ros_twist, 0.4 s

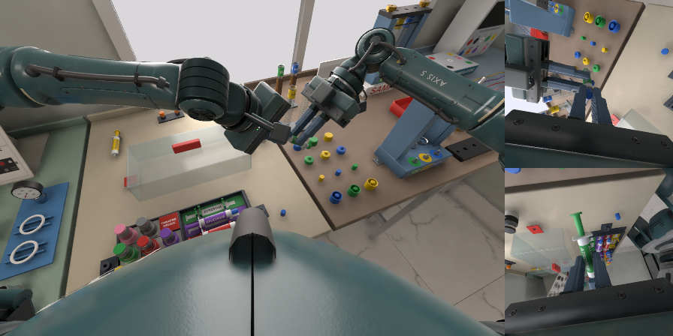R 441 -102 995, -34 61 -72, -87 -49 0, 15. L 419 -65 1019, 36 -61 -71, -36 61 -71, 11. Base. Head 0 52. Camera 104 0 1312, 62 0 -79, 0 -100 0

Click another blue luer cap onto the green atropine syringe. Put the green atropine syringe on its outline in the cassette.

right_twist: {linear: {x: 0.000, y: 0.000, z: 0.000}, angular: {x: 0.00, y: 0.00, z: 0.00}}
right_gripper: {position: 0.000}
left_twist: {linear: {x: 0.006, y: 0.007, z: 0.005}, angular: {x: -0.28, y: 0.15, z: -0.29}}
left_gripper: {position: 0.000}
cmd_vel: {linear: {x: 0.000, y: 0.000}, angular: {z: 0.000}}
head: {pan: 0.00, tilt: 0.00}
